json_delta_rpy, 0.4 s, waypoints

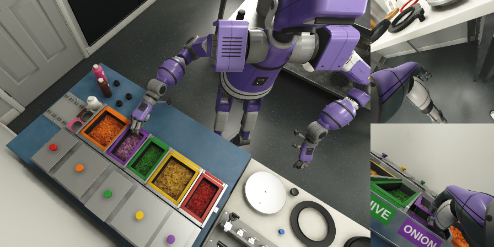R 209 -556 942, 48 -29 -83, 70 -44 56, 4, tips 16 41 121, 23 61 124, 6 59 125, -10 43 56. L 273 279 750, -25 0 -97, -97 1 25, 96, tips 15 12 123, 21 -106 124, 4 -106 125, -13 -107 122. Base. Camera 649 -369 1894, -45 3 -89, 1 100 3

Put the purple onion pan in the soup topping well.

{"right": {"position": {"x": -0.8, "y": 0.8, "z": 0.3}, "rotation": {"roll": 0.1, "pitch": 0.1, "yaw": 0.0}, "grip": 0.39, "thumb": {"thumb_x": -1.2, "thumb_y": -24.3, "thumb_z": 3.5}, "index": {"index_x": 0.7, "index_y": 9.0, "index_z": 1.0}, "middle": {"middle_x": 0.0, "middle_y": 10.0, "middle_z": 0.8}, "ring": {"ring_x": 0.1, "ring_y": -2.0, "ring_z": 8.8}}, "left": {"position": {"x": 0.0, "y": 0.1, "z": 0.0}}, "base": {"forward": -0.4, "left": 0.3, "turn_left": 0.0}}
